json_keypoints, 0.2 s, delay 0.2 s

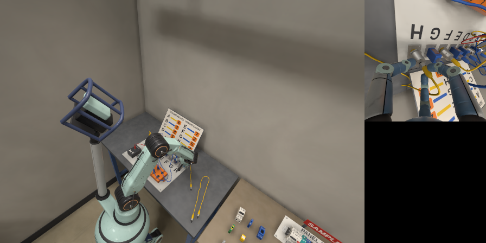R 458 9 83, 20 50 -84, 27 80 54, 29, tips 0 -31 146, 9 8 144, -21 10 148. Base. Camera -209 -497 1191, 60 48 -64, 67 -74 7
{"arm": {"points": [434.2, -51.8, 183.8, 451.4, -10.8, 69.7, 464.5, 27.9, 95.9], "thumb": [0.0, -30.9, 146.3], "index": [9.5, 8.0, 144.3], "middle": [-21.2, 10.2, 147.6]}, "base": [0.0, 0.0, 0.000]}

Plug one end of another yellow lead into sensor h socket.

{"arm": {"points": [467.8, 12.7, 202.3, 460.0, -9.5, 81.4, 478.1, 42.9, 83.4], "thumb": [0.0, -25.7, 146.3], "index": [20.8, 12.7, 145.5], "middle": [-24.6, 13.3, 147.0]}}
